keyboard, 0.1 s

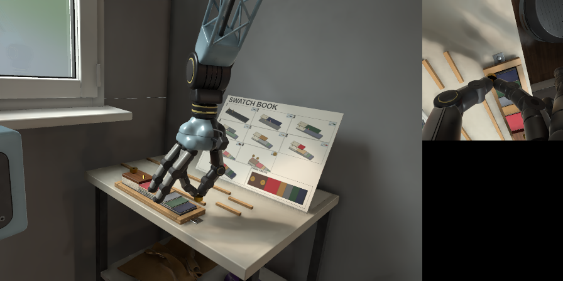R -7 286 671, 0 100 0, -90 0 -44, 0, tips 0 -12 176, 30 108 170, 0 11 178, -30 104 172. Camera 1158, 2 24 97, 100 -9 0

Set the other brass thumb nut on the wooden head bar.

> a17 r3 w11 q5 index 0 -1 0 ring 0 -1 0
